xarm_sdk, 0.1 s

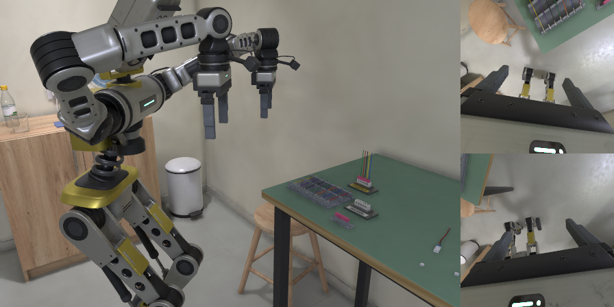R 386 -261 314, 0 0 -100, 0 -100 0, 110. L 453 103 262, 0 0 -100, 0 -100 0, 110. Base. Camera 574 -1010 534, -20 92 -35, 98 20 -3
right.set_servo_cartesian([385.7, -260.7, 314.0, -179.9, -0.1, -0.1])
right.set_gripper_position(850)
left.set_servo_cartesian([453.4, 102.6, 262.4, -180.0, 0.0, 0.0])
left.set_gripper_position(850)
base.move(0.0, 0.0, 0.0)

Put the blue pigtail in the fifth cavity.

right.set_servo_cartesian([386.7, -259.1, 313.8, -180.0, 0.0, -0.1])
left.set_servo_cartesian([453.3, 104.2, 262.3, -180.1, 0.0, 0.0])
base.move(8.9, 0.1, -1.8)
